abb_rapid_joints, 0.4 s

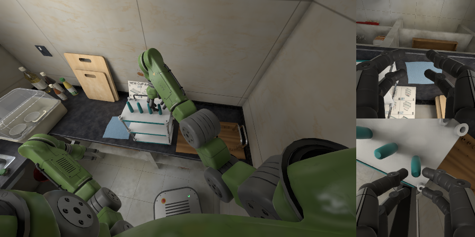R joints -25 25 84 1 124 143 -137, 550 22 403, 0 0 -100, 27 -96 0, 21, tips 18 -19 147, 18 18 147, -18 18 146, -18 -18 146. L joints 44 -28 73 69 141 135 -15, 398 434 247, 22 -6 -97, 26 96 0, 32, tips 18 24 146, 18 -24 147, -18 -24 146, -18 24 146. Torso joints 837. Base. Camera 105 -10 895, 57 -9 -81, -16 -99 0
T_ROB_R: MoveAbsJ [-25.0,25.0,84.4,1.2,123.9,143.0,-136.6], vmax, fine, tool0;
T_ROB_R: g_MoveTo 20.8;
T_ROB_R: Set_thumb [18.0,-18.8,146.5];
T_ROB_R: Set_index [18.4,18.0,146.9];
T_ROB_R: Set_middle [-18.4,18.1,146.4];
T_ROB_R: Set_ring [-18.4,-18.1,146.3];
T_ROB_L: MoveAbsJ [43.8,-27.9,73.0,68.5,141.2,135.0,-15.4], vmax, fine, tool0;
T_ROB_L: g_MoveTo 32.0;
T_ROB_L: Set_thumb [18.3,23.6,146.4];
T_ROB_L: Set_index [18.4,-24.4,146.9];
T_ROB_L: Set_middle [-18.4,-23.8,146.3];
T_ROB_L: Set_ring [-18.4,23.5,146.2];
Set_torso [836.8];
Set_base [0.0,0.0,0.0];

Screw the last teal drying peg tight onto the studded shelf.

T_ROB_R: MoveAbsJ [-24.2,24.3,84.4,1.1,124.4,142.2,-161.2], vmax, fine, tool0;
T_ROB_R: g_MoveTo 20.6;
T_ROB_R: Set_thumb [18.0,-18.0,146.5];
T_ROB_R: Set_index [18.4,18.1,146.9];
T_ROB_R: Set_middle [-18.4,17.8,146.2];
T_ROB_R: Set_ring [-18.4,-18.4,146.0];
T_ROB_L: Set_thumb [18.3,23.7,146.4];
T_ROB_L: Set_index [18.4,-24.4,146.8];
T_ROB_L: Set_middle [-18.4,-23.9,146.2];
T_ROB_L: Set_ring [-18.4,23.0,146.2];
Set_base [0.1,0.1,0.0];
